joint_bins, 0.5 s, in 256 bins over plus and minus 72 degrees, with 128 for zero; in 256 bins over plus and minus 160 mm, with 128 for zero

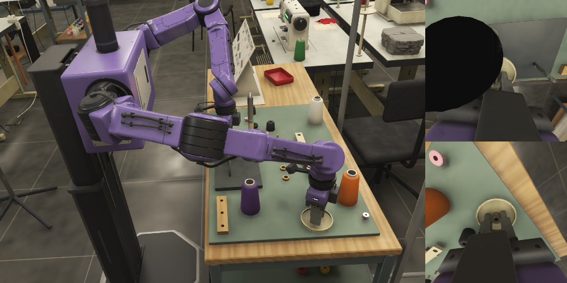R joints 99 37 50 69 91 72 -144, 598 -305 830, 0 0 -100, -52 -85 0, 23. L joints 109 16 61 114 79 72 -126, 371 5 889, 0 0 -100, -28 -96 0, 22. Torso joints 757. Base. Camera 343 -995 1589, -2 82 -57, 100 -3 -8

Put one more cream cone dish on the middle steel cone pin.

131 129 128 130 128 130 127 0 122 125 124 125 123 123 132 1 128 128 128 128
